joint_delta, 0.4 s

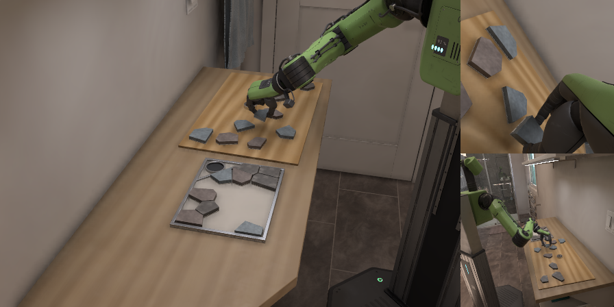R joints -24 53 129 -105 66, 289 -453 60, -29 -33 -90, 63 -77 8, 17, tips 15 24 124, 15 67 125, 7 44 63, -10 42 56. Torso joints 740. Base. Camera 1037 632 732, -43 -73 -53, -86 51 1

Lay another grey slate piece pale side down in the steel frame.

R439640460765455485t501519495i503482495m500501499r500500500 B500500500
